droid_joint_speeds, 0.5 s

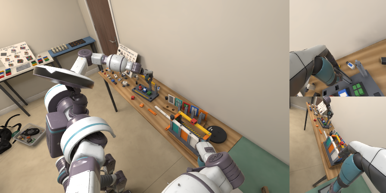R joints 72 122 -49 116 141 -56 -56, 430 -568 344, 0 0 -100, 71 70 0, 119, tips 21 -14 152, 30 130 154, 6 130 154. L joints 126 55 -111 108 50 -62 78, 791 277 155, 5 2 -100, -98 -20 -5, 4, tips 22 -42 153, 24 -76 155, 8 -55 79. Torso joints 443. Camera 104 -689 1065, 39 62 -68, 78 -61 -11

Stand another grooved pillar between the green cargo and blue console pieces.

[0.00, 0.00, 0.00, 0.00, 0.00, 0.00, 0.00, 0.00, 0.000, 0.000, 0.000, 0.000, 0.000, 0.000, 0.000, 0.000, 0.000, -0.03, 0.00, 0.00, 0.00, -0.03, 0.01, 0.01, 1.00, 0.000, 0.000, 0.000, 0.000, 0.000, 0.000, 0.000, 0.000, 0.000, 0.000]
